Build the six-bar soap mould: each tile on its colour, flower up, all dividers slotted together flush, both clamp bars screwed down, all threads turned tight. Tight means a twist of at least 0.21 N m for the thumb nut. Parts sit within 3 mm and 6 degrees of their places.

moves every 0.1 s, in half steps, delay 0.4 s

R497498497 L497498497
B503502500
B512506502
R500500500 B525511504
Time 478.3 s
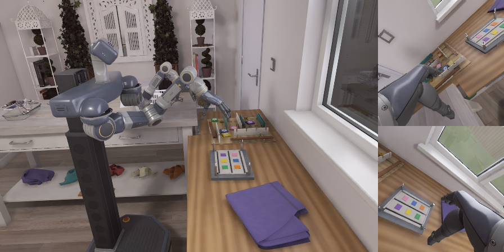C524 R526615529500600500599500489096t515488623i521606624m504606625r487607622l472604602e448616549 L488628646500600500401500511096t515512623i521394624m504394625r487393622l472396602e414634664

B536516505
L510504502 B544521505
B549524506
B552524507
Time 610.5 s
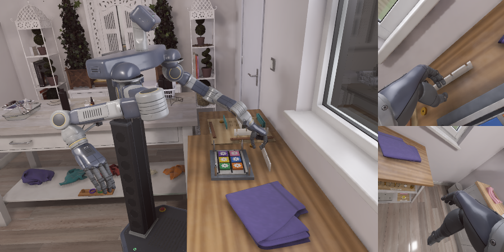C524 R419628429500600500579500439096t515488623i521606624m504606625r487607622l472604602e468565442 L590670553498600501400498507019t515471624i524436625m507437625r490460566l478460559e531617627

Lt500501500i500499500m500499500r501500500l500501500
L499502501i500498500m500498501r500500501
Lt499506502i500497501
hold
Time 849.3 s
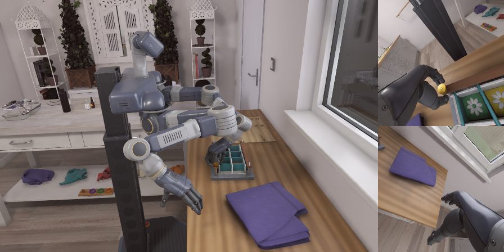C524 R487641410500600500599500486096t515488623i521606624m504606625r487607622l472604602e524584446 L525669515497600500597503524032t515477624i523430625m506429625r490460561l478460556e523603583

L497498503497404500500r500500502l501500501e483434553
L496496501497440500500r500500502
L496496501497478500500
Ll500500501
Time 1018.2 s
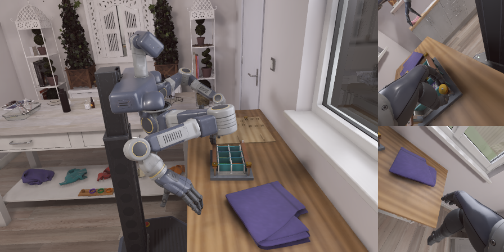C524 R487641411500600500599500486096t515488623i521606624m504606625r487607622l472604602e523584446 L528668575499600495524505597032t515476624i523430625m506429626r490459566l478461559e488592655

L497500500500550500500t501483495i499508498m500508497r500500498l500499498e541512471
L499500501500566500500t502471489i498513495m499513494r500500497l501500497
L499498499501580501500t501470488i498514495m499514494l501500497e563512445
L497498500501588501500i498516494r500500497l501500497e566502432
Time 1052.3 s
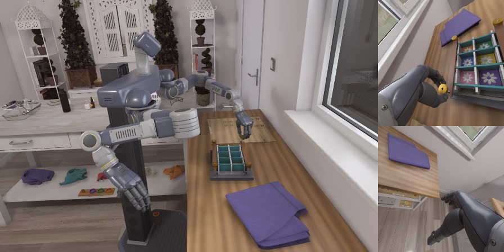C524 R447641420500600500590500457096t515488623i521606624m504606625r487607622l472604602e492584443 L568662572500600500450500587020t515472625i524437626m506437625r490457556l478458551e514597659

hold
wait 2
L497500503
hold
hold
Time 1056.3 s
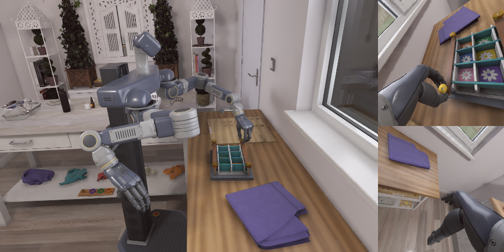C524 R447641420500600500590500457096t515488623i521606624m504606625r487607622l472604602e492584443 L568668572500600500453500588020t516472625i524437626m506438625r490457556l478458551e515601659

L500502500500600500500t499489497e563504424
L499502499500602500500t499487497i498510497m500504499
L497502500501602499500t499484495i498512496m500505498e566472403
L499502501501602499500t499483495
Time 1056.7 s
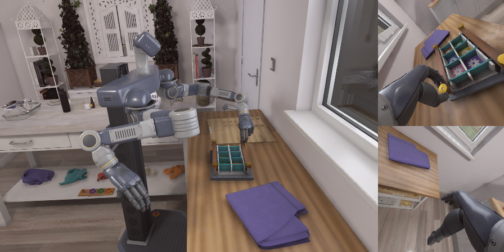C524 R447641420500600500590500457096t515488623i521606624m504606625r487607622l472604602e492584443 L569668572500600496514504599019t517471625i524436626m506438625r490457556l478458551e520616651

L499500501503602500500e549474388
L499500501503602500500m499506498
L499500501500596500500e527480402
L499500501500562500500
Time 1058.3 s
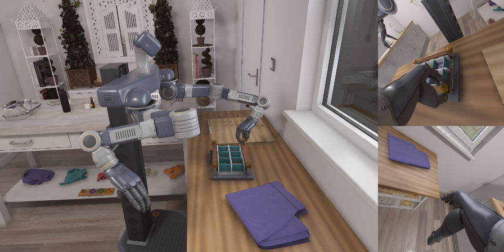C524 R447641419500600500590500457096t515488623i521606624m504606625r487607622l472604602e492584443 L569668572497600498580503560024t515473624i524434626m506435625r490457556l478458551e533611631

L499498501499396499500i500501500r500503504l501502505
L499498501499412499500i500501500r500502504l500501504e459458550
L497498500499428499500l501501504
L497500500500436500500e494430514
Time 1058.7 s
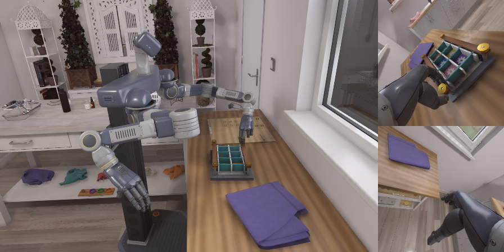C524 R447641420500600500590500457096t515488623i521606624m504606625r487607622l472604602e492584443 L568668572499600497521503598032t515477624i524429625m506430625r490459560l478459554e523614648

L497500500499440499500r500499502
L497498500499446499500e509422489
L496496498497450500500
L497498500499450501500
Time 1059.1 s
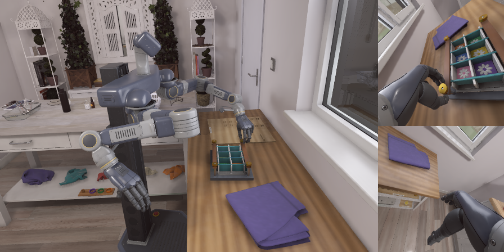C524 R447641420500600500590500457096t515488623i521606624m504606625r487607622l472604602e492584443 L569668572502600498454503589032t515477624i524430625m506430625r490461564l479461559e514601660

L499502501500444500500
L500500500500432500500e522540483
L501498499499420499500
L501496501499408499500e548542446
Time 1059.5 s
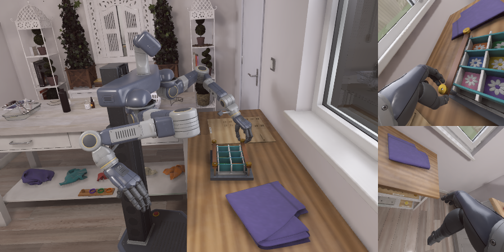C524 R447641420500600500590500457096t515488623i521606624m504606625r487607622l472604602e492584443 L568668572503600498427504568032t515477624i524430625m506430625r490460566l479461559e515590658

L500498500499398499500e562530419
L500498500501394499500
L500498500503392500500e556538395
L497500500501392501500e545530397
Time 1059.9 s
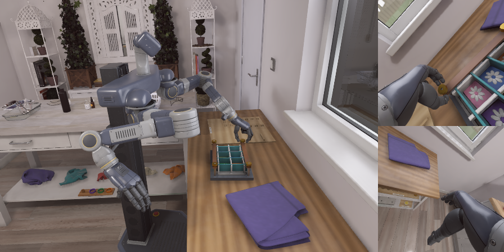C524 R447641420500600500590500457096t515488623i521606624m504606625r487607622l472604602e492584443 L568668572504600499402504520032t515477624i524430625m506430625r490460566l479461559e520598654

L496502501501394501500e537496398
L496500501501424501500e525474429
L499498501500468500500
L497500503
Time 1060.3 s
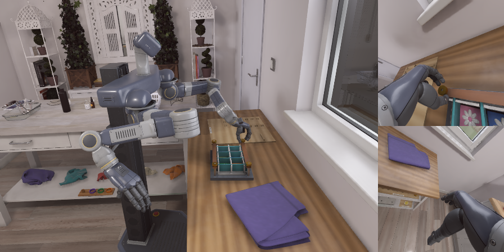C524 R447641419500600500590500457096t515488623i521606624m504606625r487607622l472604602e492584443 L569668572504600502417505444032t515477624i524430625m506430625r490460566l479461559e532606635

hold
hold
hold
hold
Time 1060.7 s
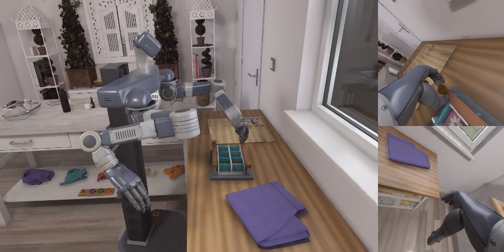C524 R447641419500600500590500457096t515488623i521606624m504606625r487607622l472604602e492584443 L568668572502600504450505414032t515477624i524430625m506430625r490460566l479461559e537604621

L501500501
hold
hold
L497498503500504500500t500498500i500501500m501502500e500490503
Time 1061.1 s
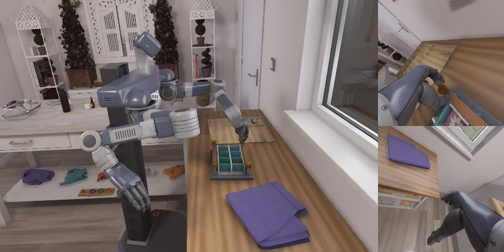C524 R447641419500600500590500457096t515488623i521606624m504606625r487607622l472604602e492584443 L568668572502600504449505414032t515477624i524430625m506430625r490460566l479461559e537604621

L497498503500510500500t500495500i500505500m501505500e500480506
L496498504500520500500t500495500m500505500e500468508
L494498503500532500500t500495500i500505500m500505500
L497498503500550500500t500501500i500505500m500505500
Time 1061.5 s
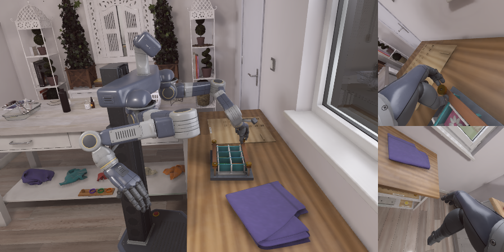C524 R447641419500600500590500457096t515488623i521606624m504606625r487607622l472604602e492584443 L569668572502600504449504414032t515477624i524430625m506430625r490460566l479461559e537604621

L498498504500568500500t500489497i499505499m500505498r500500499l500500499
L500498503500590500500t502478493i499509497m499510496r500500497l500500497
L499500501499606501500t502470489i498512496m499511494e451474598
L500498503499612501500i498512495m500512494r500500497e439466602
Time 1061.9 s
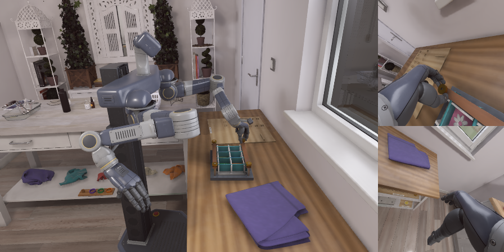C524 R447641419500600500590500457096t515488623i521606624m504606625r487607622l472604602e492584443 L568668572503600504433505426023t516473625i524435625m506435626r490460566l479461559e537599623

L500498503499610499500t502469487i498513495m500513494r500500497l501499498e435462589
L500498503499588499500t502470488l501499498
L500498503499566499500t502471488m500512494r500500497l501499498
L501498501500556500500t501473489r500499497l500500498e478472517
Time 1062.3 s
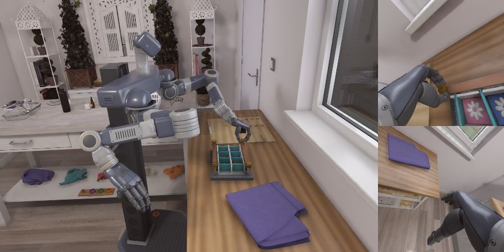C524 R447641419500600500590500457096t515488623i521606624m504606625r487607622l472604602e492584443 L568668572503600501401503488018t516470624i524437625m505437625r490460563l479461557e530594640

L501498501499552501500t501475490i498512496m500511495l500500498e484484512
L501498501497550500500i498511496r500499498l500500498e488500511
L501498501499546499500t500481494i498508498m500508497r500499498l500499498e491510514
L501498501501544499500
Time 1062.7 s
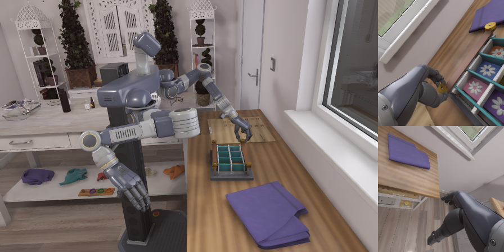C524 R447641420500600500590500457096t515488623i521606624m504606625r487607622l472604602e492584443 L568668573504600499413504549018t516470624i524437625m506437625r490460560l479460554e519586654

L500498500501546499500t500479493i498510497m500509496r499499499
L500498500500546500500t500477491i498512496m500510495r499499499l500499499
L500498500499556501500i498511496m500510496r499498499
L500498500500570500500t500475491i498512496m499511496e512576489
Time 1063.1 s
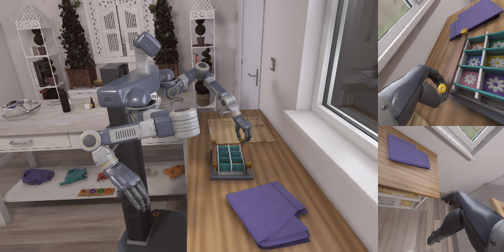C524 R447641420500600500590500457096t515488623i521606624m504606625r487607622l472604602e492584443 L568668573502600497436504577019t517470624i524436625m506437625r490459557l478459552e516585656

L500498500500578500500t500474490m499511495
L500498500500592500500m499512495e545544446
L500498500500606500500
L499498499500614500500e573504399
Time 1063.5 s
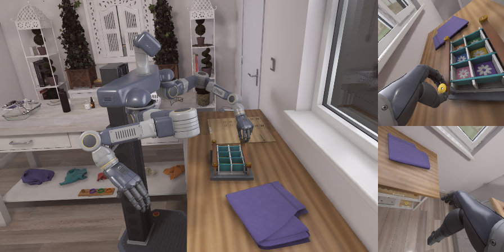C524 R447641420500600500590500457096t515488623i521606624m504606625r487607622l472604602e492584443 L568668573501600496471504595018t517470624i524436625m506437625r490457556l478458551e515599659

L499498499501616501500
L499498499501616501500t499476491m501511495e561488371
L497498500503616500500
L497498500503616500500e533480378
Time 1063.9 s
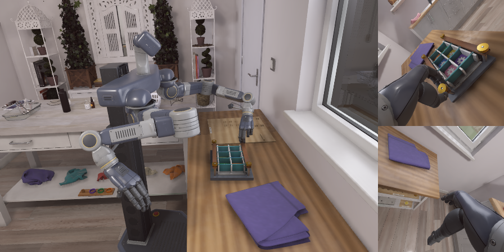C524 R447641420500600500590500457096t515488623i521606624m504606625r487607622l472604602e492583443 L568668573499600496541504591018t517469624i524436625m505437625r490457556l478458551e523609648

L496496501503612500500e525468391
L496496501503578500500
hold
L497496503t499478491
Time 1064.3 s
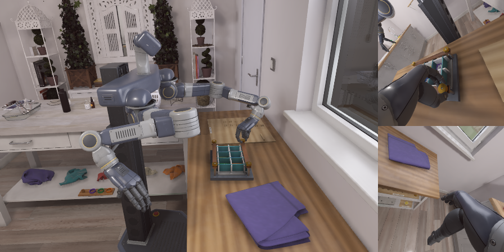C524 R447641420500600500590500457096t515488623i521606624m504606625r487607622l472604602e492583443 L569669572496600498596504527018t516469624i524436625m506436625r490457556l478458551e536607623

L497496503503502500500t499479492i497512496m499510496
Lt499485495i498508497m500507497
Lt499487496i498507498m500506498
L496496501500490500500t500494499i500503499m500503499
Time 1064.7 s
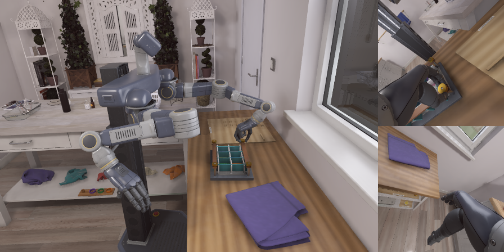C524 R447641419500600500590500457096t515488623i521606624m504606625r487607622l472604602e492584443 L568668572496600500598504483018t516469624i524436625m506436625r490457556l478458551e539603610

L496494501500478500500t501500500i501500500m501500500e498498513
L497496503500446500500t500501500i500498500m500498500
L497498503501408499500t500502499i500497500m500497500e488508576
L497498506500390500500t500503500i500496500m500496500
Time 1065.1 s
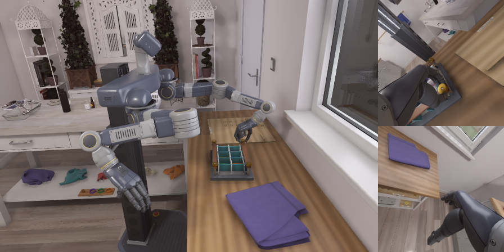C524 R447641419500600500590500457096t515488623i521606624m504606625r487607622l472604602e492584443 L568668572496600501598504483019t515470624i524436625m506436625r490457556l478458551e539603609

L497498506500386500500t501503500i500497500e460510617
L496500504499386499500m500498500r500501501l500500501e449506619
L497500503499386499500i499499500m500498500r500502504l500502504e439500615
L497500503499386499500t500501500l500501503e434488603
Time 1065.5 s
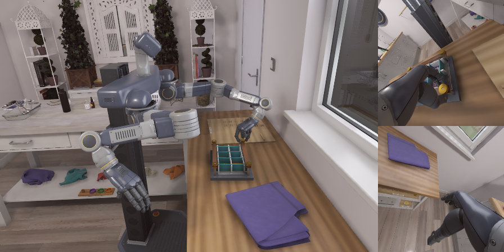C524 R447641419500600500590500457096t515488623i521606624m504606625r487607622l472604602e492584443 L568668572497600500594503534025t514474624i524433625m506433625r489457556l478458551e538604619

L499498501499386499500r500501506l501501504
L497498500497404497500i500499500e449458560
L497498500497426497500r500500504l501502504e469440531
L497500500499436499500
